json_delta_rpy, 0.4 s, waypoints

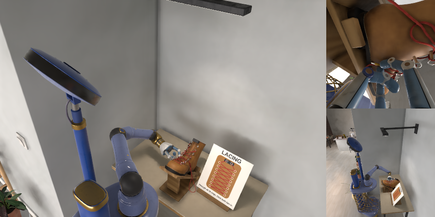R 485 19 948, -16 -97 -20, 1 -20 98, 14, tips 0 27 98, 8 3 136, -9 4 137. Base. Camera -517 -618 2174, 65 50 -57, 62 -79 2

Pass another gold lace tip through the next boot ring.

{"arm": {"position": {"x": -0.4, "y": -2.9, "z": -0.2}, "grip": 0.07, "thumb": {"thumb_x": 0.0, "thumb_y": -0.4, "thumb_z": 0.4}, "index": {"index_x": -3.0, "index_y": 0.6, "index_z": -1.4}, "middle": {"middle_x": 3.1, "middle_y": -1.2, "middle_z": -1.9}}, "base": {"forward": 0.0, "left": -0.1, "turn_left": 0.0}}
